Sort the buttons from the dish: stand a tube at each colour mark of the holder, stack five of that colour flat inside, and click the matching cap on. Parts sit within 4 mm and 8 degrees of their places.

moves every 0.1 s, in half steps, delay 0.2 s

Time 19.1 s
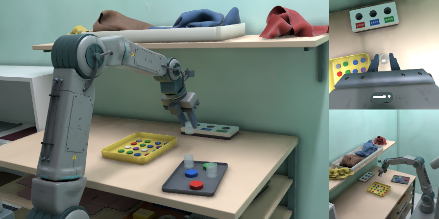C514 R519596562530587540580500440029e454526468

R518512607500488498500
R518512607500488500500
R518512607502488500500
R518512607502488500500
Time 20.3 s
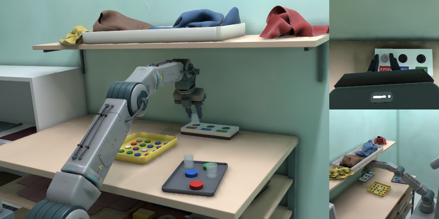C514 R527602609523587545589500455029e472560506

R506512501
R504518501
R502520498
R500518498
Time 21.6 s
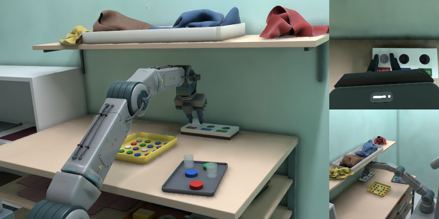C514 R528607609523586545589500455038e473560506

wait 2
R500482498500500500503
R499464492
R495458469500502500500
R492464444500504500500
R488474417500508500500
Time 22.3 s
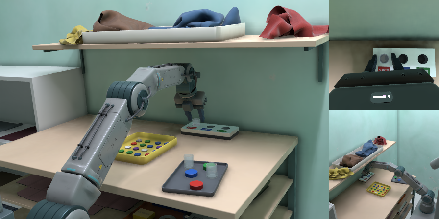C514 R528603608523586545589500454041e472557503

R485482400500508500500
R482490391500508502500
R483494389498508502500
R485500390498510500500
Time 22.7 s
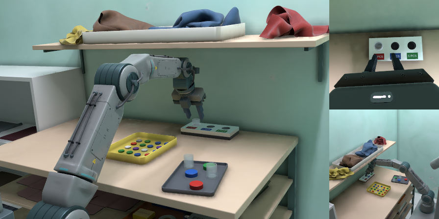C514 R525598590525586544587500450041e465539487

R483502389498510500500
R483504389500510500500
R485508390498508502500
R485510390498508502500
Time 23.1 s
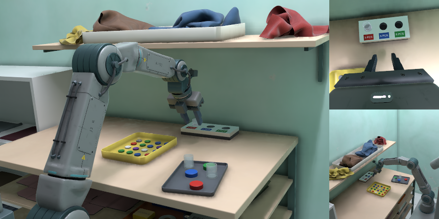C514 R522598568528586542583500444041e457528470

R485510390498510500500
R485510390500510500500
R485510390500510500500
R485512390498508502500
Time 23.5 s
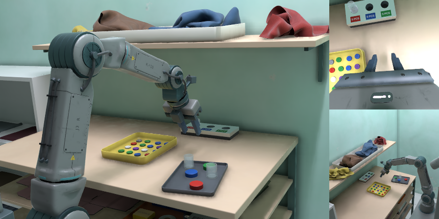C514 R518600546531586540579500439041e448522454

R484514394498508502500
R487514412500508500500
R491514437500506500500
R496508467
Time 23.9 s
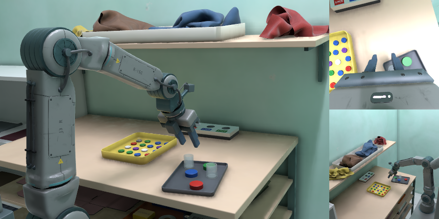C514 R515603524533586538575500434041e439519441

hold
hold
R500500500
R500502500
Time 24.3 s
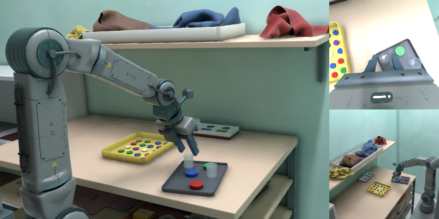C514 R514604517534586537574500433041e438519438

R500516500
R502528502
R502530500
R500520500
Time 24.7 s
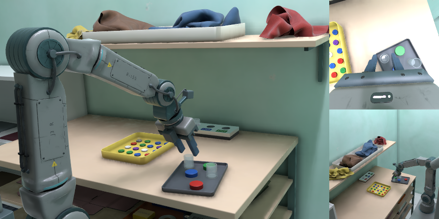C514 R514606517533587537574500433041e439519439

hold
R500502500
hold
hold
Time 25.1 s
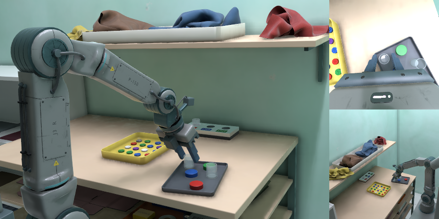C514 R514610517534587537574500433041e439519440

R500500500500500500486
hold
hold
hold
hold
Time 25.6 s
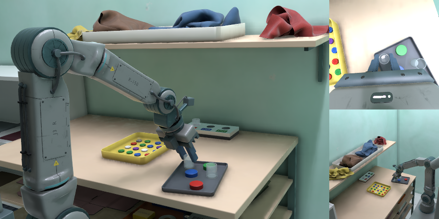C514 R514610517534586537574500433029e439519440

hold
R505474515
R510448534500498500500
R520444560500496500500
R526458582500494500500
R532472599500494500500
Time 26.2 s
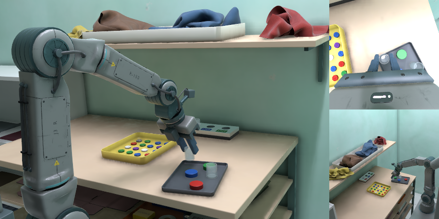C514 R516602524533586538575500434029e441520442

R533480603500494500500
R532488605500494500500
R534494605500494500500
R532498605502494500500
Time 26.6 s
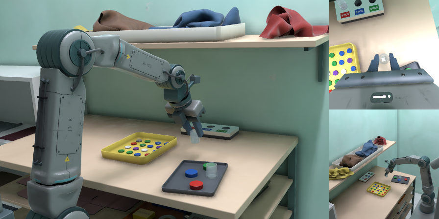C514 R523597544531587538578500437029e451523457

R532502605502494500500
R532506605502494498500
R532510605500494498500
R533512603500494500500
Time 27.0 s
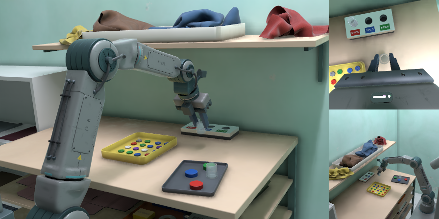C514 R530597566529587540581500441029e461530474

R534512605502494500500
R534512605502494498500
R533512603502494498500
R528514584502494500500
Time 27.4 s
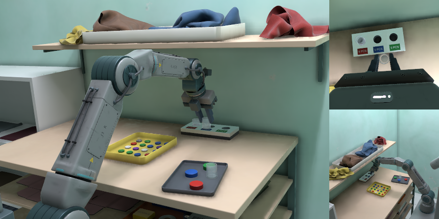C514 R537600587528587541583500444029e471544491

R522514561502496500500
R513506533
hold
hold
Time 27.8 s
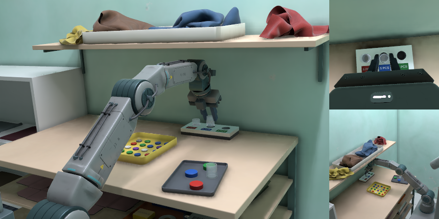C514 R541603600526587542585500447029e477560503

hold
R500502498
R498504498
R498510498
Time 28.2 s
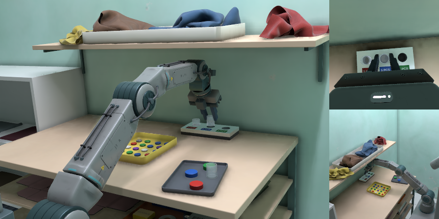C514 R541603600526587542585500447029e477560503

R498516500
R500520500
R500518500
R500510500
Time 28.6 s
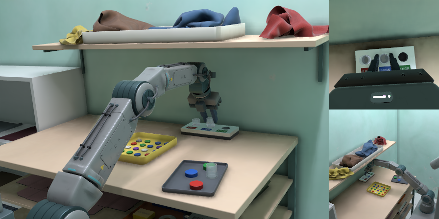C514 R541606600526587542585500447029e477559502

hold
hold
R500500500500500500509
hold
hold
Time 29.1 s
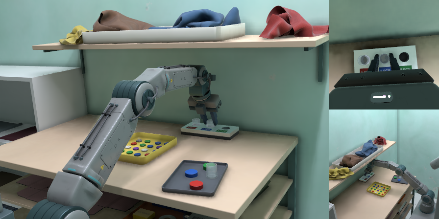C514 R541607600526587542585500447029e477559502

hold
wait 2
R500474490500500500503
R498448477500502500500
R495440448500506500500
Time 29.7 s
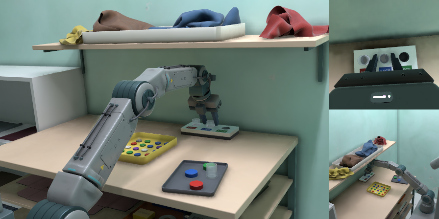C514 R541607600526587542585500447040e477558502

R491458421500510500500
R488472396500512500500
R485482386498514500500
R486492382498514500500
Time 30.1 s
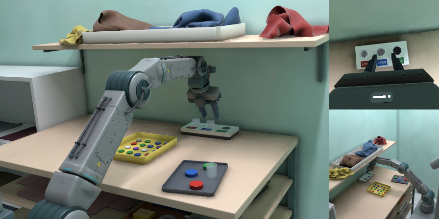C514 R540597588529586541582500443041e471544490

R488498380498514500500
R489502378500514500500
R486508380500514500500
R486510382498514502500
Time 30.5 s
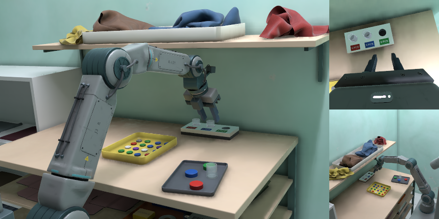C514 R537595564533586538576500435041e461530473

R486512382498516502500
R488514380498516500500
R486514380500514500500
R486514382498514502500
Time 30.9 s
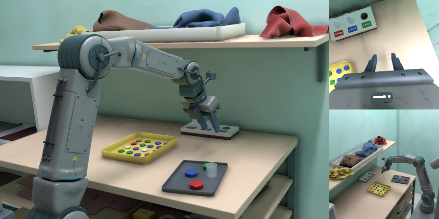C514 R534598540537586535568500427041e452523457

R488516382498514502500
R486516382498514500500
R488516384500514500500
R490516403500512500500
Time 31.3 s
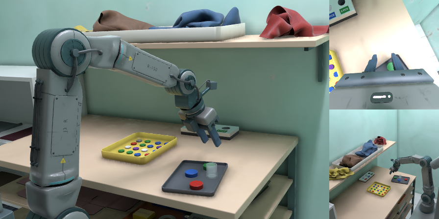C514 R531601516540586531561500421041e443520444

R494516430500510502500
R496512463
hold
R500500500498500500500
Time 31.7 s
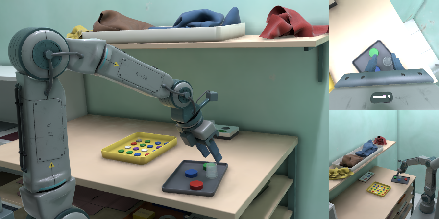C514 R529604498542587528555501416041e438519436

hold
hold
R500516500
R500530500
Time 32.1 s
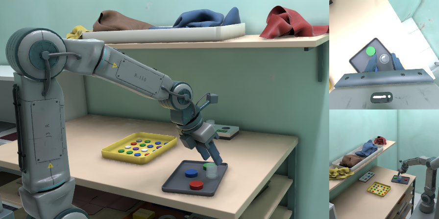C514 R529604497542587527554500416041e438519436

R500530498
R500518500
R498508500
hold
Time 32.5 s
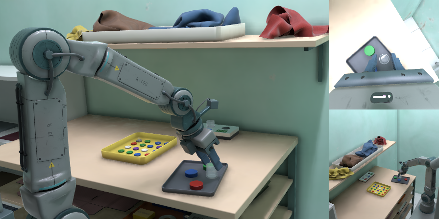C514 R529609497542587527554500416041e439519438

R500500500
hold
R500500500500500500486
hold
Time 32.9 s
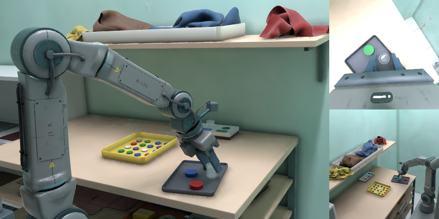C514 R529610497542587527554500416041e439519438

hold
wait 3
R505472515500498500500
R511448532500496500500
R516444562500494500500
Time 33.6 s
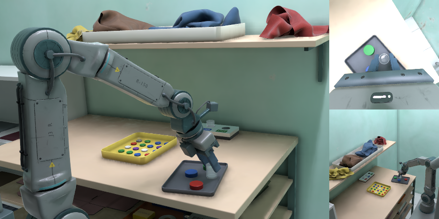C514 R529609497542587527554500416029e439519438

R520458583500492500500
R525470600500490500500
R529478604500488500500
R528488606502488500500
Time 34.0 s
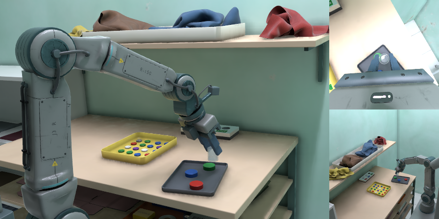C514 R533599511540587529558500419029e444520445

R528494606502490500500
R526496606502490500500
R528500608500488498500
R528504606500488498500
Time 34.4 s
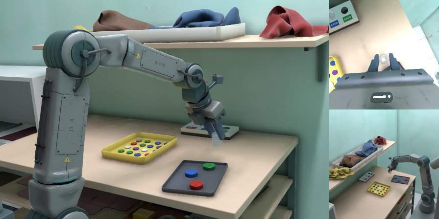C514 R538596532538587532564500424029e454524459

R528508606500488500500
R529510604502490500500
R528510606502490500500
R526510606502488498500
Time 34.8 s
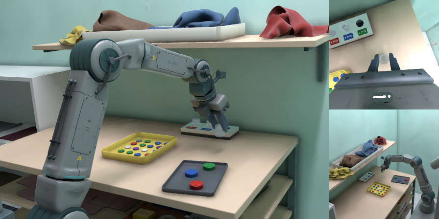C514 R544597554535587535571500429029e465532474

R528512606500488498500
R528514606500488498500
R527512604502490500500
R524512585502492500500
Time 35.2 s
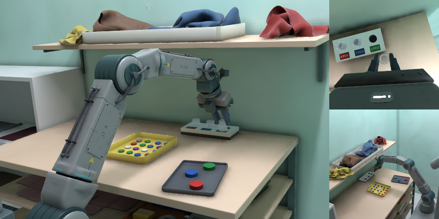C514 R550600576532587537576500435029e475546490

R520510560502494500500
R510506534502496498500
hold
hold
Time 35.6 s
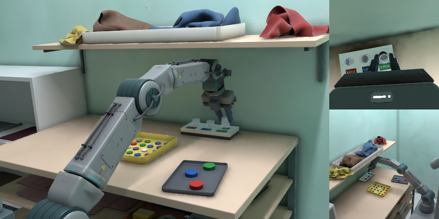C514 R554602591530587539580500439029e482561500

hold
R500502498
R498506498
R498512500
